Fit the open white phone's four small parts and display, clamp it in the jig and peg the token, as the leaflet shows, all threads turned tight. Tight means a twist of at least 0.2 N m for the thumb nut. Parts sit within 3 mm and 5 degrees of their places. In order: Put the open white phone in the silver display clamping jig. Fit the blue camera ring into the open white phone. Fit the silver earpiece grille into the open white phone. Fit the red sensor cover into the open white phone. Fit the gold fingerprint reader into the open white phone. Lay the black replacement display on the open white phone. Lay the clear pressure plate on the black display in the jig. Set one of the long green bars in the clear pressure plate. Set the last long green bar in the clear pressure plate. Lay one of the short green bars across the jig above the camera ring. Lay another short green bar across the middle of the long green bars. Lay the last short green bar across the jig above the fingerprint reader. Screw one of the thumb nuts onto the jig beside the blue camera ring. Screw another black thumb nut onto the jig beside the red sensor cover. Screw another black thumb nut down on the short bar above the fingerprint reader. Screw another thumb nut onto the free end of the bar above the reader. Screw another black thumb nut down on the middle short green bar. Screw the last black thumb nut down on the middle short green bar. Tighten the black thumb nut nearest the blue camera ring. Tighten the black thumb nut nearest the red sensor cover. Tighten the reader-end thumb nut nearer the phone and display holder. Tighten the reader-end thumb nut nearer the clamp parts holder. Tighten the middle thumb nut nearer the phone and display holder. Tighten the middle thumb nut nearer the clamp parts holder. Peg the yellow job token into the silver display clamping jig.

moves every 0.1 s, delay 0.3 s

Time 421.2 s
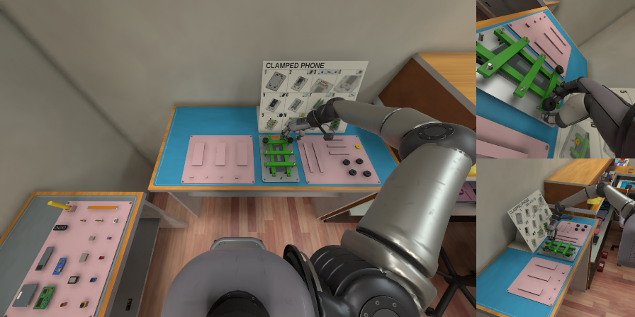C560 R558635354501600500400501503023t512521604i520557606m506557605r492534555e583560290 E500559

R499498498t500508498i499496499m500496499r500500498
Rt500511497i499493499m500495498
Rr500500497
R499499499500504500500t500511497m500495498
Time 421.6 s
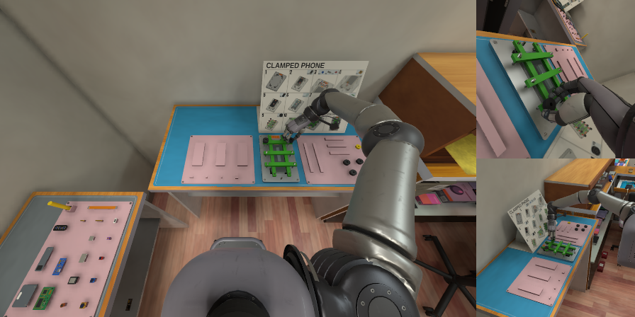C560 R558635354500600500405500470021t513523604i520556605m505556605r492534555e576565296 E500559

R499499499500523499500r500500498
R499499499500544499500r500500498
R499498499500561500500r500500498
R499498499500569501500
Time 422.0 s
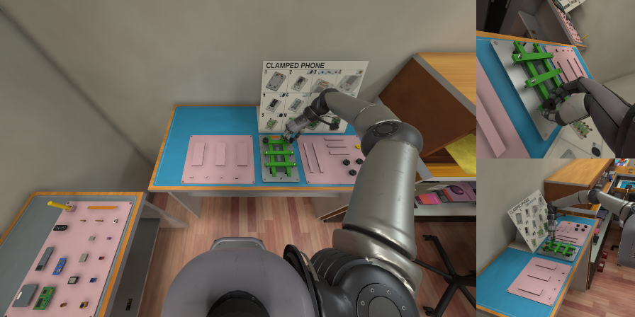C560 R558636354500600500403500475019t513523604i520555605m505555605r492534552e578564295 E500559

R499498500501571501500r500500498
R498499500501572501500t501512497i499494498m500494498r500501498
R497499500501572501500t501514496i499493498m500493498r500501498
R498499500501572501500t502516495i499492498m499492497
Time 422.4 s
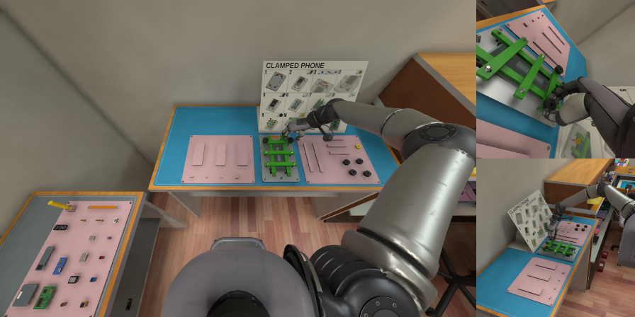C559 R557636354501600499415501553019t512524604i520554605m505555605r492534550e588553284 E500559

R499498500500572500500i499494499r500501499
R501498500500572499500t505517495r500501499
R502498500500568498500i499495498
R502499499501563498500
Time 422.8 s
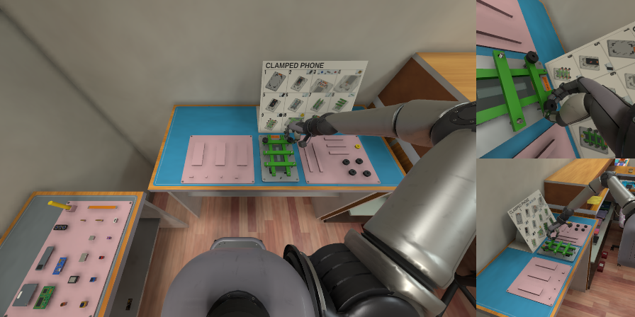C559 R556636354499600499469501595018t510524604i520553605m505555605r492535548e576536285 E500559

R501499499501551498500t502509498i499496499m500496499
R500499500502532499500t498501500i500499500m500499500
R500500500501508499500t497498500i499500500m500501500e484503502
R500501499500481500500t498497500i500501500m500503500
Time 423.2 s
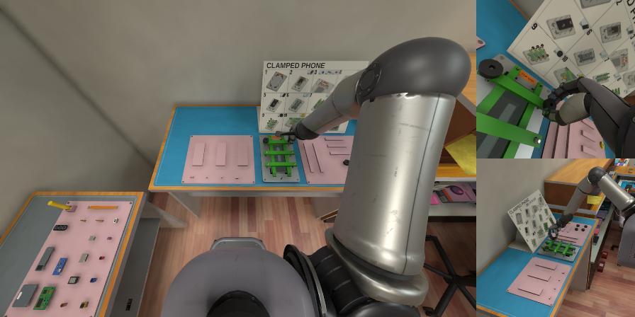C560 R558636354500600499540501592018t514524604i520555605m505555605r492536547e541529293 E500559

R501501499500461500500t499497500i500503500m500504500
R499500500500445501500t499497500i500503500
R497499500501435501500t499498500i500502500
R496497501501430501500
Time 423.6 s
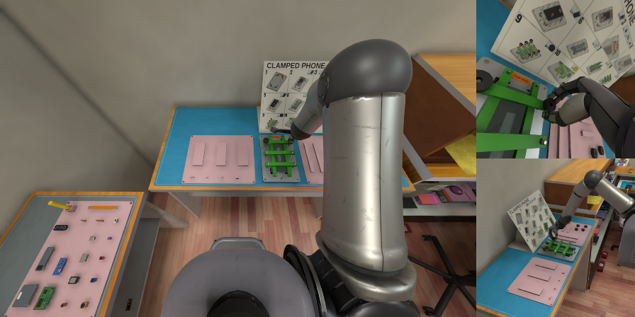C560 R558636354500600499528501596025t511520604i520557606m505559605r492536547e545529292 E500559

R498497500502428500500i500503500r500499501
R502497500502427500500t501500500i500502500r500499504
R505498500502427499500t502499500r500499504e544561491
R507498500502428499500r500499505e517554507
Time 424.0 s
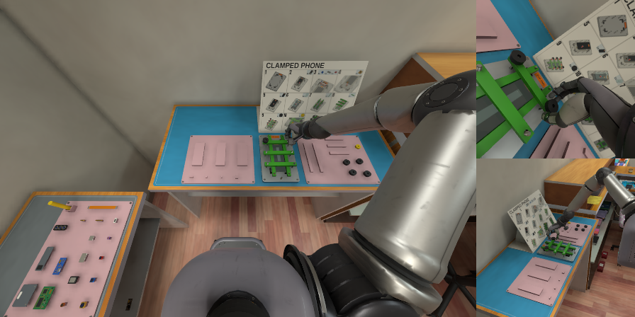C560 R556636354499600498453501588029t510519604i520560606m505560605r492535548e578538285 E500559

R505498500501428500500t501504500i500496500m501498500r500499505e493545522
R502498499501428501500t501505500i500494500m501495500e475539534
R500498499500429502500t500505500i500494500
R498499498500446502500t500505500i500496500m500495500
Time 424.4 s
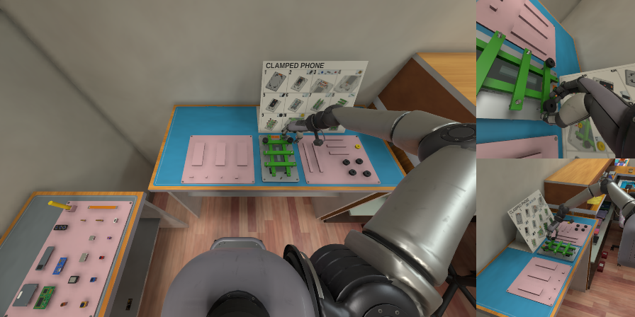C560 R558636354502600500404502527027t512520605i520559606m505559605r492534554e588556285 E500559

R498499497499468501500t500504500i500498499m499500500
Rt500502499i499496498m500499499
R500499497500496500500t501510497i499493498m500497498r500501498
Rt502516495i499491498m500492497r500500497
